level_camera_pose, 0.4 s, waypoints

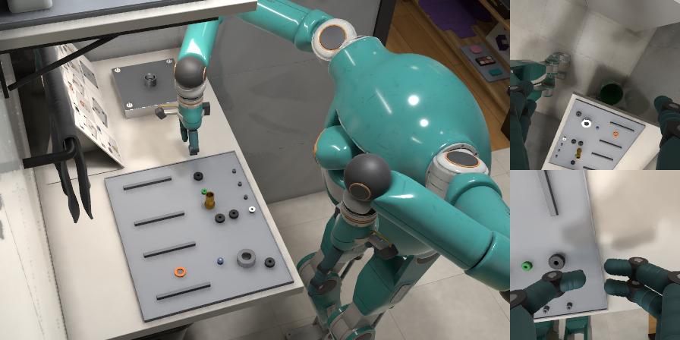R -81 1279 1253, 0 100 1, -22 -1 98, 17, tips 0 -18 130, 12 17 131, -12 16 131. L 222 1030 728, 1 100 0, -76 1 -65, 126, tips 0 75 145, 12 -74 147, -12 -74 147. Base. Camera 1350, 5 74 68, 100 -6 0
R480820563500600501478499598017t500500500i500500500m500500500 L555758432501600500424501435126t500500500i500500500m500500500 B500500500

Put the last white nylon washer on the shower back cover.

R504822539500600501435500576018
